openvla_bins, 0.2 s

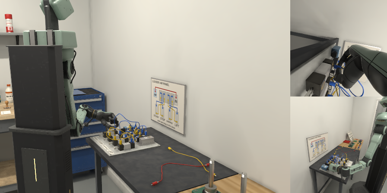R -208 220 1974, 68 57 -46, 66 -21 72, 0, tips 22 43 128, 24 70 130, 8 54 75, -13 52 68. Base. Camera 651, 0 -98 -19

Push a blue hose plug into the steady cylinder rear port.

128 129 128 128 128 128 0 128 132 126 129 124 125 128 128 128 128 128 128 128 128 128
